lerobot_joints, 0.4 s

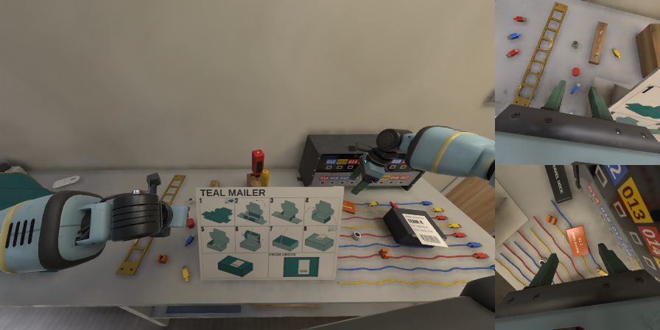R joints 114 60 -113 67 109 -69 -57, 549 -498 918, 8 16 -98, 86 -52 -1, 76. L joints 97 43 -90 128 45 -87 79, 470 153 962, 55 0 -83, -11 -99 -7, 44. Torso joints 462. Base. Camera 163 -13 1390, 76 -12 -64, -15 -99 0
{"right_j1.pos": 114.3, "right_j2.pos": 60.0, "right_j3.pos": -113.1, "right_j4.pos": 66.8, "right_j5.pos": 109.2, "right_j6.pos": -68.6, "right_j7.pos": -56.9, "right_grip.pos": 69, "left_j1.pos": 97.4, "left_j2.pos": 43.1, "left_j3.pos": -89.6, "left_j4.pos": 128.4, "left_j5.pos": 44.8, "left_j6.pos": -86.8, "left_j7.pos": 78.9, "left_grip.pos": 40, "t1.pos": 461.9, "forward.pos": 0.0, "left.pos": 0.0, "turn_left.pos": 0.0}

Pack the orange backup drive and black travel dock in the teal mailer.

{"right_j1.pos": 105.6, "right_j2.pos": 57.5, "right_j3.pos": -113.2, "right_j4.pos": 63.5, "right_j5.pos": 110.5, "right_j6.pos": -60.1, "right_j7.pos": -59.6, "right_grip.pos": 69, "left_j1.pos": 97.5, "left_j2.pos": 43.1, "left_j3.pos": -89.5, "left_j4.pos": 128.5, "left_j5.pos": 44.9, "left_j6.pos": -86.9, "left_j7.pos": 79.0, "left_grip.pos": 40, "t1.pos": 461.4, "forward.pos": 0.0, "left.pos": 0.2, "turn_left.pos": 0.0}
